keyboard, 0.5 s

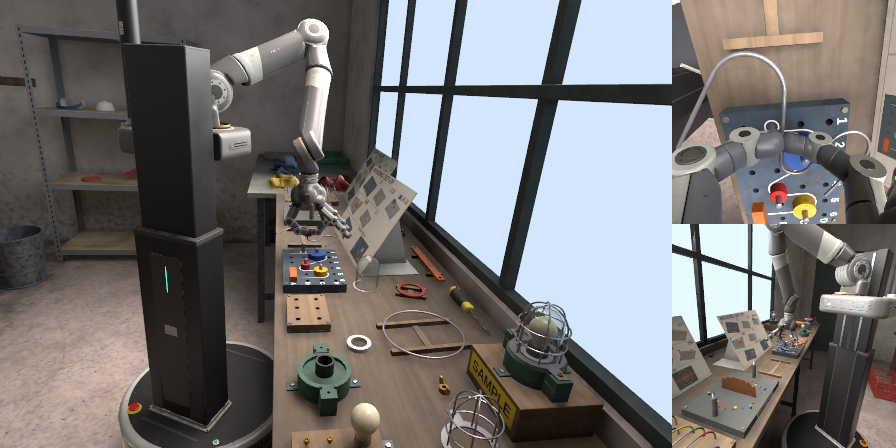R -62 450 1200, 4 100 0, 100 -4 1, 0, tips 0 -11 158, 30 126 155, 0 7 160, -30 126 155. Base. Camera 531, 2 32 95, 100 -6 0

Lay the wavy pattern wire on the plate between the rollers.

> d7 r4 s42 e20
